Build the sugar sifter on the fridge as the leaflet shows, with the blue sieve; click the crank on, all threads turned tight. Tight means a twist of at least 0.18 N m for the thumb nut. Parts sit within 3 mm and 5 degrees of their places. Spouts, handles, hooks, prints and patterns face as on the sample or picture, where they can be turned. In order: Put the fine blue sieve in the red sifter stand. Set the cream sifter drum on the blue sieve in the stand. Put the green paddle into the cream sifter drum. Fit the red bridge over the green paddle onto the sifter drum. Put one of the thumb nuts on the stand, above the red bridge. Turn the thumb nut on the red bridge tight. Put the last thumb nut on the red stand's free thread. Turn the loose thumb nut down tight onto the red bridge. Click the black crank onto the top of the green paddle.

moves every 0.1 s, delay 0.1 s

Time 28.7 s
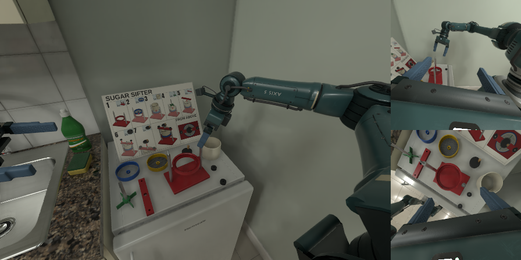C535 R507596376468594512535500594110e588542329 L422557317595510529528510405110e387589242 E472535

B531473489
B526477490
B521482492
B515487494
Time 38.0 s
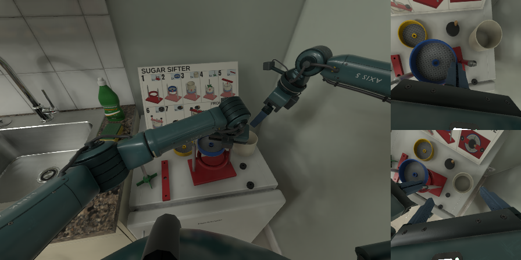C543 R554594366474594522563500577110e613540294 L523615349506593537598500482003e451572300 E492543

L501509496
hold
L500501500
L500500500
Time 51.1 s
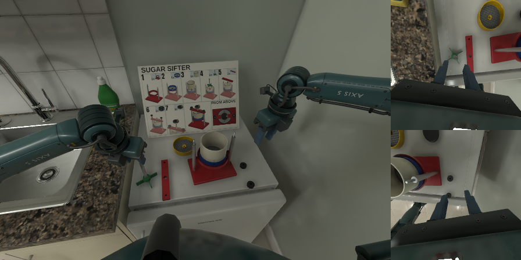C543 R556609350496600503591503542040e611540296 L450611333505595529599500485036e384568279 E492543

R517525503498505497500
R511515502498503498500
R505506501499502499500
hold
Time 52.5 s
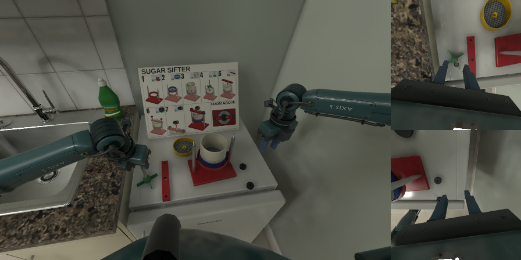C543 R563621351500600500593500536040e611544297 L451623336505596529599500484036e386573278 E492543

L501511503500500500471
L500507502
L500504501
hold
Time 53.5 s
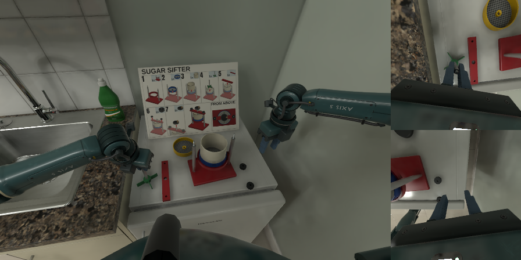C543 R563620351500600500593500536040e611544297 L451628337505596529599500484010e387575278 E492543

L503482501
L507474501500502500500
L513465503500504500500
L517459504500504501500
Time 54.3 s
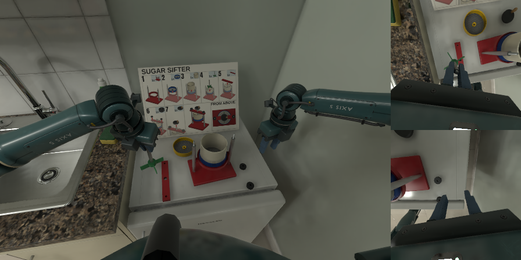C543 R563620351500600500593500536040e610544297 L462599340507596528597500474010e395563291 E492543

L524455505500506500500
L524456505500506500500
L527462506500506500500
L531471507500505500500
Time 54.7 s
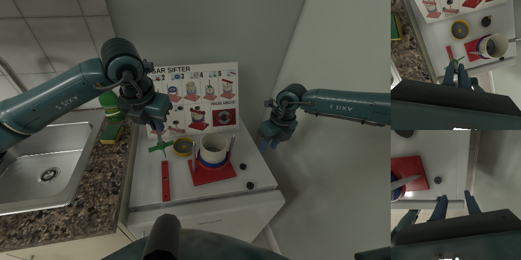C543 R563620351500600500593500536040e610544297 L473579342510596527594500465010e405553299 E492543

L538483508500505500500
L543494509500506500500
L546504510501506500500
L546510511501506500500
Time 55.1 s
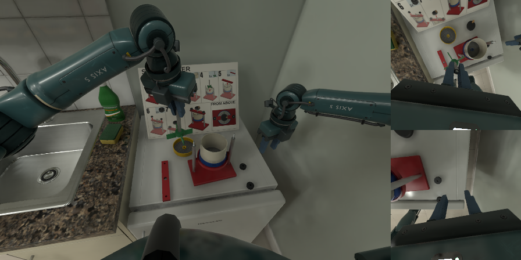C543 R563620351500600500593500536040e610544297 L490573345512596526590500457010e422548305 E492543

L545514510501505499500
L541516509501505499500
L531517507
L520516505500502500500
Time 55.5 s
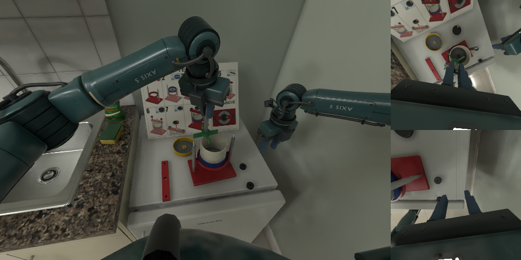C543 R563620351500600500593500536040e610544297 L507579349514596526587500451010e434548307 E492543

L510513503
L503509501500501499500
L500505500
hold
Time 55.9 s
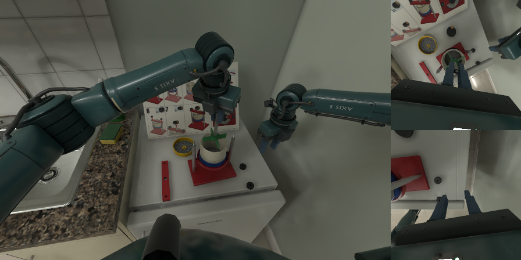C543 R563620351500600500593500536040e610544297 L513585350515596525586500449010e439551307 E492543

hold
hold
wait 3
L500502500
L499505501
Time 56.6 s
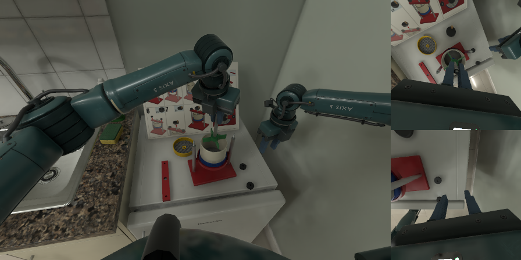C543 R563620351500600500593500536040e611544297 L513585350515596525586500449010e438551307 E492543

L499508501
L500510501500499500500
L500512500
L500514500
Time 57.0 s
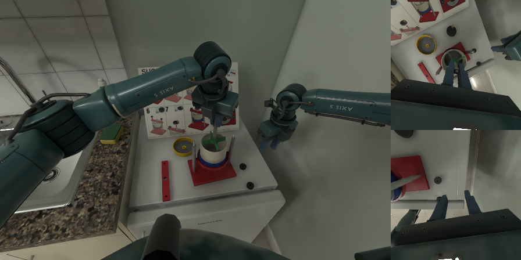C543 R563620351500600500593500536040e611544297 L513590351515596525586500450010e438553307 E492543

L500517500
L500518500
L500519500
L500519500
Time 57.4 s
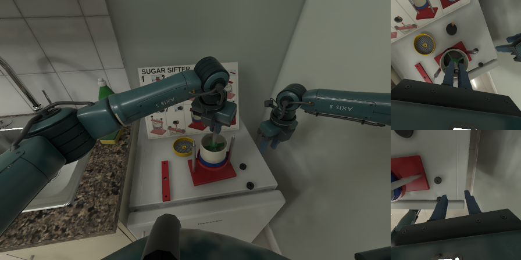C543 R563620351500600500593500536040e611544297 L513598351515596525586500450010e437557306 E492543

L500517500
L500515500
L500512500
L500509500
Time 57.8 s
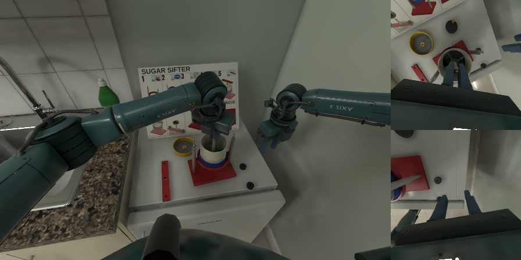C543 R563620351500600500593500536040e611544297 L513604351515596525586500450010e437560305 E492543

L500507500
L500504500
L500502500
hold
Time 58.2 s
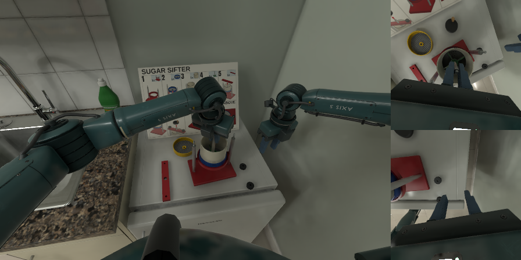C543 R563620351500600500593500536040e611544297 L513607351515596525586500450010e437561305 E492543

hold
hold
L500500500500500500518
hold
hold
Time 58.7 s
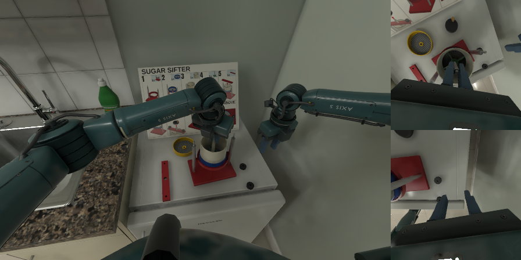C543 R563620351500600500593500536040e611544297 L513607351515596525586500450020e437561305 E492543

hold
hold
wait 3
L500496500
L500491499
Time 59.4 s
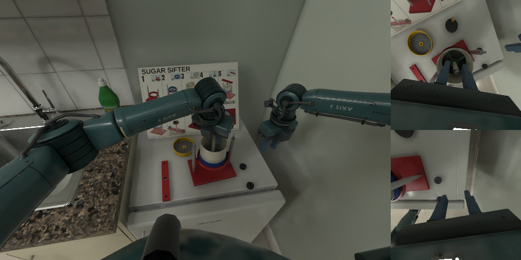C543 R563620351500600500593500536040e611544297 L513606351515596525586500450028e437561305 E492543

L499486497
L496483492500498500520
L491484483499495500500
L486489474499492501500
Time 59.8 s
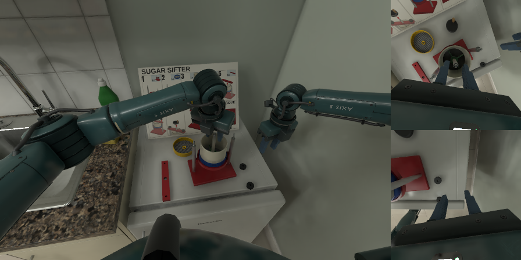C543 R563621351500600500593500536040e610544296 L511599347514596526588500453040e434559306 E492543

L479495469500490501500
L471499467500489500500
L463501471499488500500
L458502477499487500500e465510489
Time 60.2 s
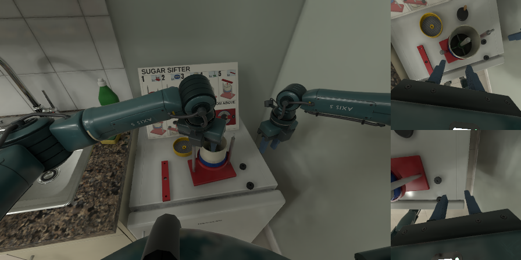C543 R563620351500600500593500536040e611544297 L499598334509596528595500468048e422561303 E492543

L459508483499487500500
L462516489499487501500
L468527496500487501500
L474536502501488500500
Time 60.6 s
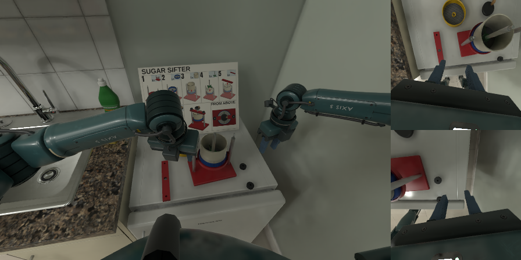C543 R563620351500600500593500536040e611544297 L482604329503596529599500487048e409566297 E492543

L478542506500488500500
L480544508500488500500
L481545508501488500500
L482543508501488500500
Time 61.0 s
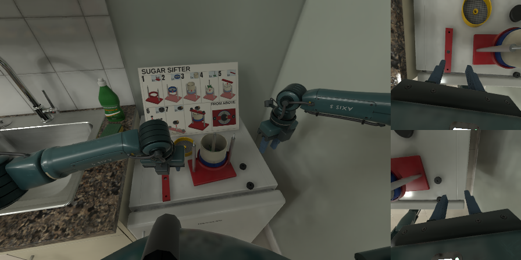C543 R563620351500600500593500536040e611544296 L473624332498595530600500506048e403575291 E492543

L486536507501491500500
L490528506501494500500
L494518504
L498510502
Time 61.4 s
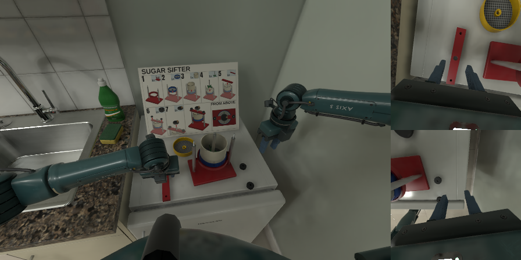C543 R563620351500600500593500536040e611544296 L468636334495595530599500516048e402580287 E492543

L500504501
hold
L500500500
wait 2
L500506502500499500500
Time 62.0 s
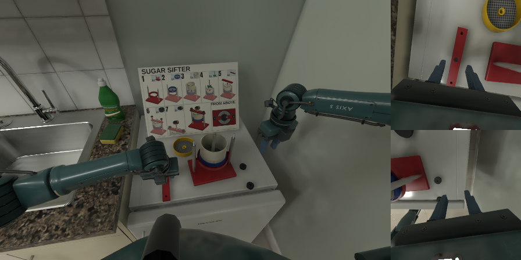C543 R563620351500600500593500536040e611544297 L468638334495595530599500516048e403580287 E492543

L500512504
L500516505
L500517505
L500514505
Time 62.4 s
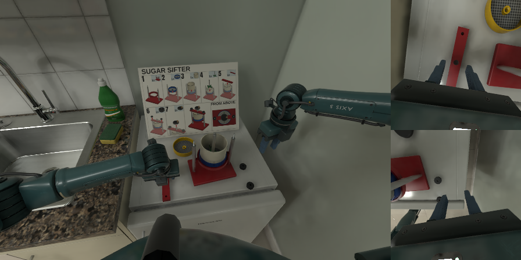C543 R563620351500600500593500536040e611544297 L468644336495595530599500516048e404583287 E492543

L500510504500500499471
L500506502
L499504501
hold
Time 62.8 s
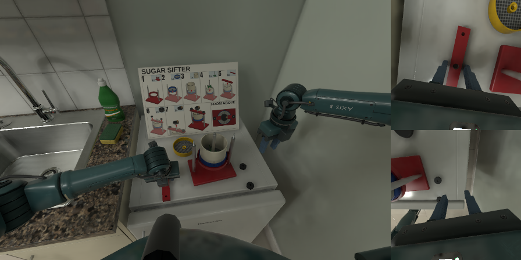C543 R563620351500600500593500536040e611544297 L468647338495595530599499516030e405584286 E492543

hold
hold
hold
L500500500500500500492
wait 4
L500496500
L500490500
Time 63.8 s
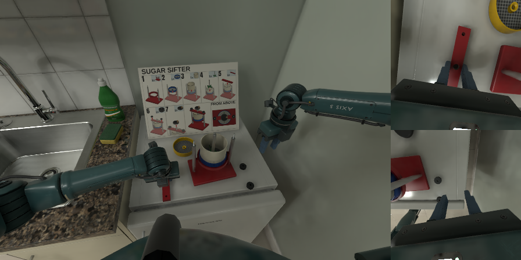C543 R563620351500600500593500536040e611544297 L468647337495595530599500516026e405584286 E492543

L501481501500502500500
L503474501499506501500
L505468501499511501500
L506466501499515500500
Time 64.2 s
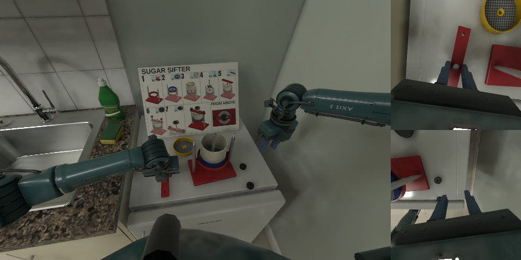C543 R563620351500600500593500536040e611544296 L469636338497595530600500507026e403579289 E492543

L507464501498517500500
L508464501498518501500
L508464502498519501500
L508464502498519500500
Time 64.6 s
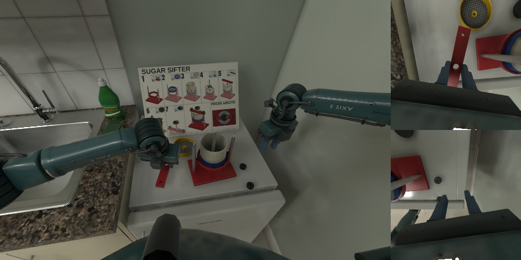C543 R563620351500600500593500536040e610544296 L472621338505596527598501480026e402571292 E492543

L507464502498519500500
L507465501498518501500
L508465501498518501500
L509465502499518500500
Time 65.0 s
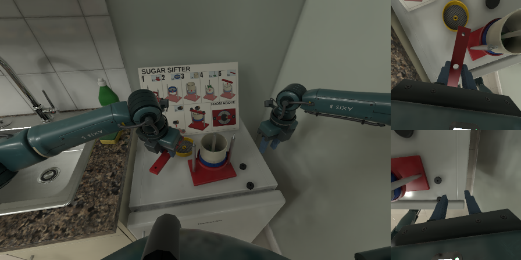C543 R563620351500600500593500536040e611544297 L475607339510597522590501456026e402564295 E492543

L512467503499518500500
L516470504499518500500
L522476506500518499500
L526481508501518498500
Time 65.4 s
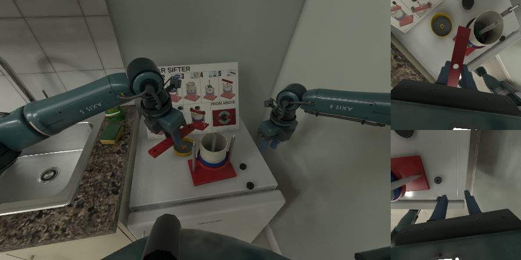C543 R563620351500600500593500536040e611544297 L483592341517597516572499430026e408555300 E492543

L529488510501518498500
L532492511501518498500
L534496511502518498500
L535499510502518498500
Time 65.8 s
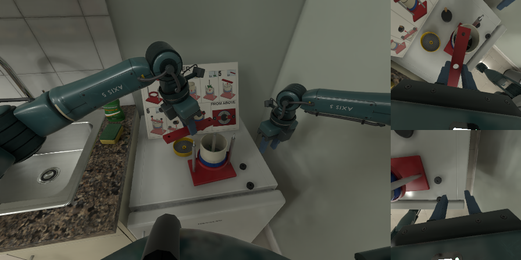C543 R563620351500600500593500536040e611544296 L497588345524596512550499413026e420553304 E492543

L534501510502518498500
L531502510502516498500
L524506508502512498500
L516509505502509499500
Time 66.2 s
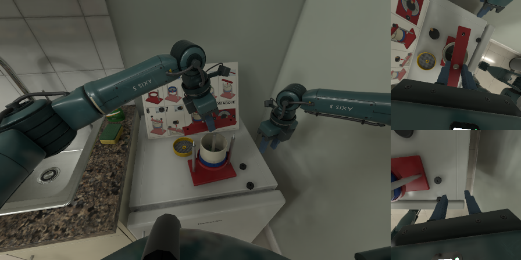C543 R563620351500600500593500536040e610544296 L510589349529595508528500404026e432552306 E492543

L508510503501505499500
L503508501
L500504500
hold
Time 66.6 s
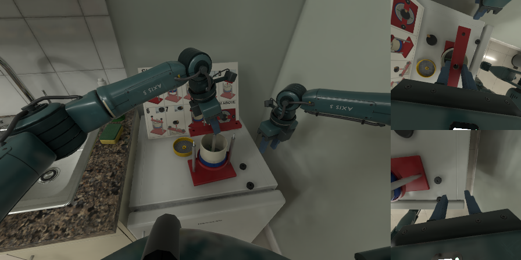C543 R563620351500600500593500536040e611544296 L512593350530595507523500403026e434554306 E492543

hold
L500500500
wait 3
L500502500
L500505500
L500508500
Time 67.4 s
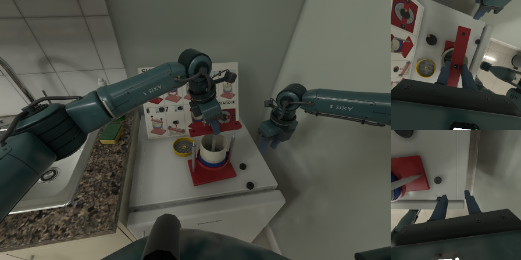C543 R563620351500600500593500536040e611544297 L512594350530595507524500403026e434554306 E492543

L499510500
L499511499
L500511499499500500500
L500510500
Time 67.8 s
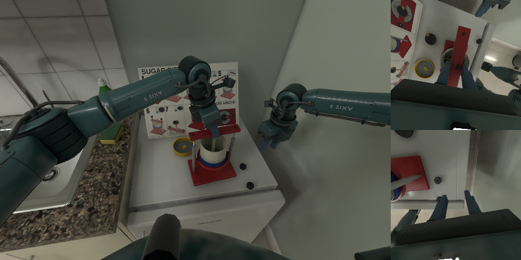C543 R563620351500600500593500536040e611544296 L512598350530595507524500403026e434557306 E492543

L501509500
L500509500
L500509500
L500510500
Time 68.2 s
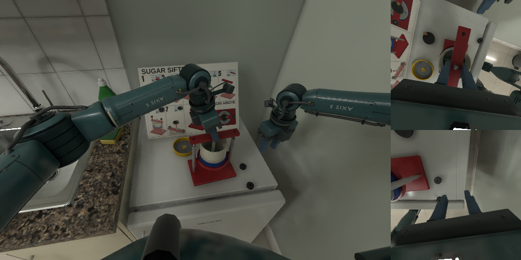C543 R563620351500600500593500536040e611544297 L512603350530595507524499403026e434559305 E492543

L500510500
L500508500
L500505500
hold
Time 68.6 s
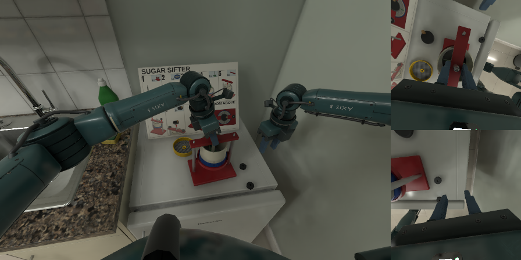C543 R563620351500600500593500536040e611544296 L512607350530595507524499403026e434561305 E492543

hold
L500501500500500500516
hold
hold
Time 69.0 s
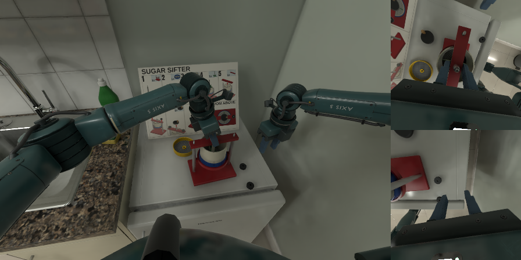C543 R563620351500600500593500536040e611544297 L512607350530595507524499403039e434561305 E492543

hold
hold
hold
R496504495 L500496500
R492508488 L499491500
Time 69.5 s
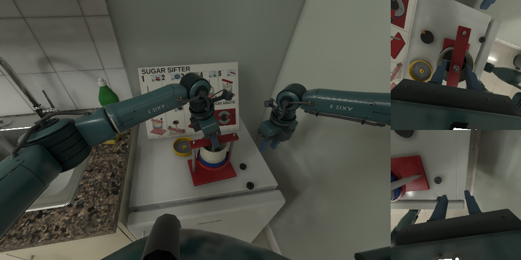C543 R562621350500600500593500536040e611544296 L512607350530595507524499403042e434560305 E492543

R486514479 L494484498500499500500
R481518472 L487480497500497501500
R477522468 L475481495500494500500
R477524467 L464485492500492500500
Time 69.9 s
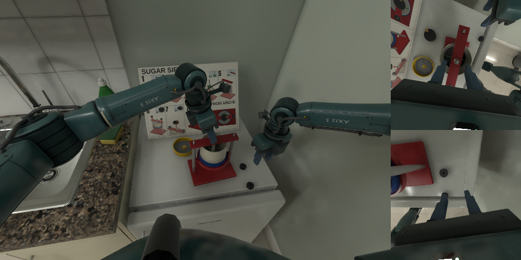C543 R554629339500600500593500536040e610547296 L506599349529595508528500404042e427557305 E492543

R480523473 L457491490500490500500
R486520480 L454499489500489500500
R493515489 L455509489500489499500
R497509496 L456517489500490499500
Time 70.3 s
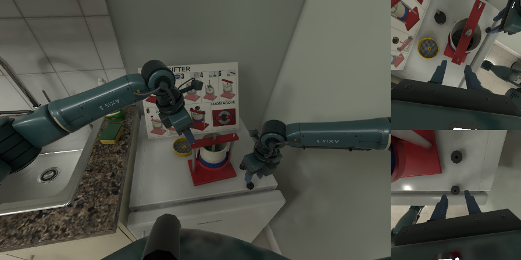C543 R548637330500600500593500536040e609551298 L487598344528595514543500410042e408559299 E492543

R499504500 L456523490500489500500
L458526491500489499500
R501500500 L458528490500489499500
L459528490501489499500
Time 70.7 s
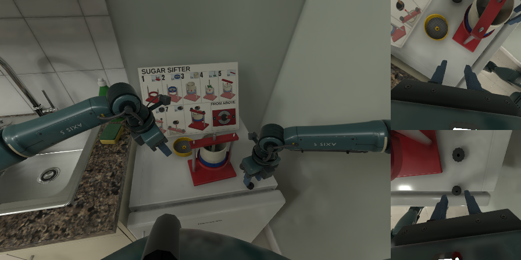C543 R548638330500600500593500536040e608552298 L470607340527595518556500417042e395563291 E492543

L461526491501490499500
R500500500 L466523492500491499500
L475517494500493500500
L485510497500496500500
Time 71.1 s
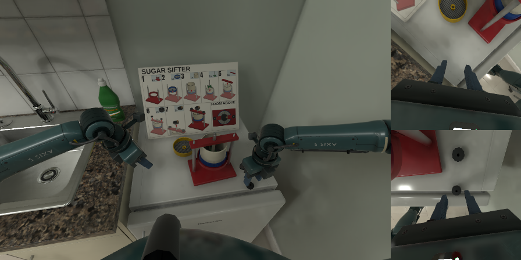C543 R548638330500600500593500536040e609552298 L453619336525594523569500427042e382568276 E492543

L493505499
hold
hold
hold
R500505500e497499503
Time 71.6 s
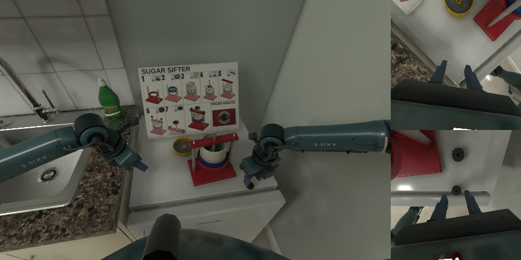C543 R548638330500600500593500536040e608552298 L451620336525594524569500428042e380568275 E492543

R501511500
R501515501 L500500500
R501517500
R500514501
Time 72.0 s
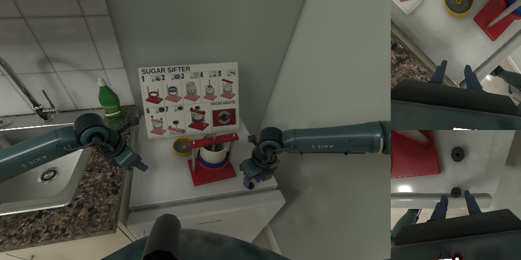C543 R548644330500600500593500536040e607553299 L451620336525594524569500428042e380568275 E492543

R500510500500501500478
R500506500
R499503500
R499502500
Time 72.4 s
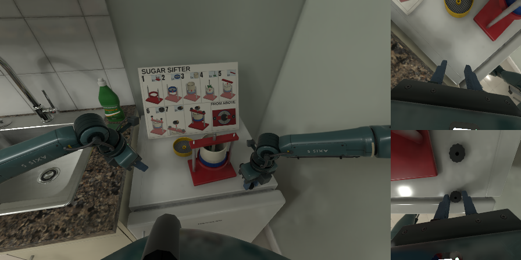C543 R548647330500600500594500535026e606555300 L451620336525594524569500428042e380568275 E492543

hold
R500502500500500501492
hold
hold
